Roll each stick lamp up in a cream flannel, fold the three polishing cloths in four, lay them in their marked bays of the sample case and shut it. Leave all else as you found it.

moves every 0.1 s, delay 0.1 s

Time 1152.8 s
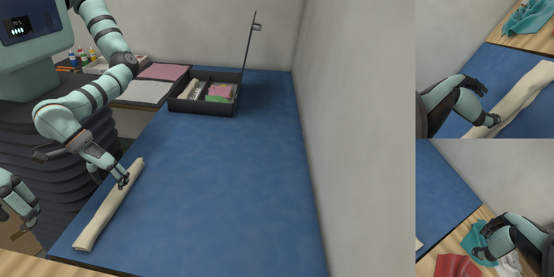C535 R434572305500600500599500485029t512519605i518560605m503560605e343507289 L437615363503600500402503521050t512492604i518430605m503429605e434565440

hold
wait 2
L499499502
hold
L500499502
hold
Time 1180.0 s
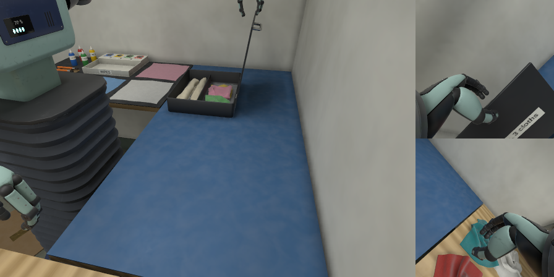C535 R434572306500600500599500485029t512519605i518560605m503560605e343507289 L539536502513599497403513519036t513485604i517437605m504436605e442506536

L507499498
hold
hold
hold
hold
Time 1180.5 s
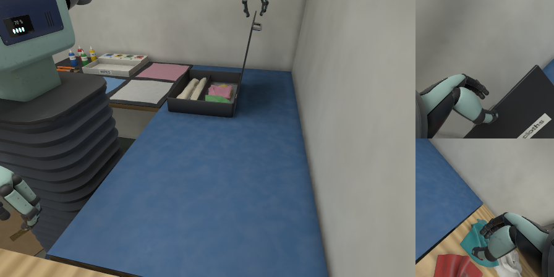C535 R434572306500600500599500485029t512519605i518560605m503560605e342507289 L542536502514599498403514519036t513485604i517437605m504436605e445508534

hold
hold
L498498501
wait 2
L499499500
L499499499i500501500
L498500495t500499500m500501500
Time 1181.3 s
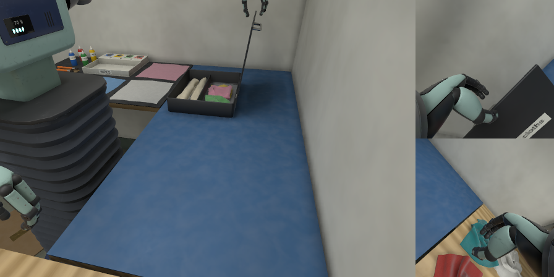C535 R434572306500600500599500485029t512519605i518560605m503560605e342507289 L542536502514599498403514519036t513485604i517437605m504436605e445508534

L497502490t500498500i500502500m500502500
L497504487t500496500i500503500m500501500
L497504485t500498500i500502500m500502500
L497504487t500497500i500502500m500501500
L497505491t500495499i500504499m500503500
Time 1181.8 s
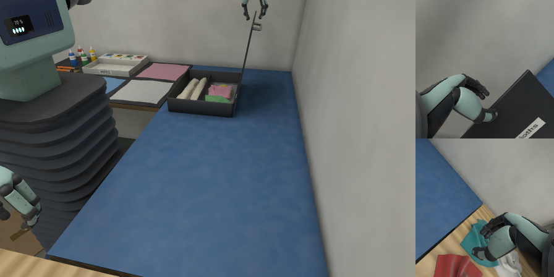C535 R434572306500600500599500485029t512519605i518560605m503560605e343507289 L541538496514599498403514519031t513482604i517439605m504438605e446509533

L497508495t500499500i500501500m500501500
L498510497499500500500t500496499i500504499m500502499
L498510499t500500501i501500500m500502500
L497510500t500498500i500501500m500501500
L497509500t500495499i500502500m500501500
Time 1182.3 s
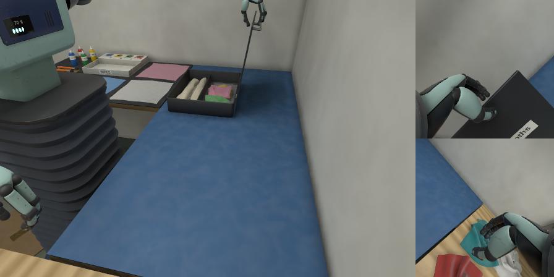C535 R434572306500600500599500485029t512519605i518560605m503560605e342507289 L540544493514599497403514519024t513478604i517443605m504441605e446511533

L498506500t499500500i500499500
Lt500497499i500501500m500501500
L499499500t500502501
Lt500499500m500500501
Lt500496499i500503499m500501500
Lt500499500i500502500m500504500
Lt500498500i500501500m500501500
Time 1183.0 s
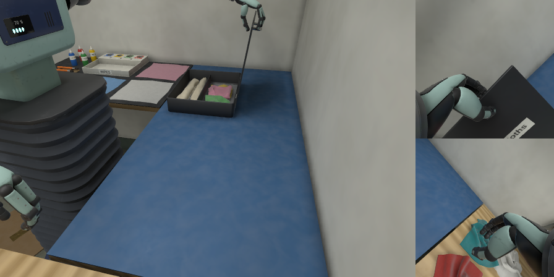C535 R434572306500600500599500485029t512519605i518560605m503560605e343507289 L540547493514599497403514519020t513476604i518444605m504442605e446512533

Lt500501501i500499501m500502500
hold
Lt500496499i500502499m500502499
Lt500498500i500504500m500504500
Lt500497499i500502500m500501500
Lt500500501i500499501m500501501
Li500499500
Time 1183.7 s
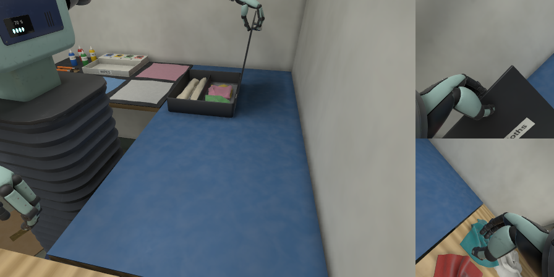C535 R434572306500600500599500485029t512519605i518560605m503560605e343507289 L540547493514599497403514519014t513473604i518446605m504447605e446512533

Lt500497499i500503499m500502499
Lt500499500i500502500m500501500
Lt500501500m500501500
hold
Lt500501500
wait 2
L496498501
L492498501
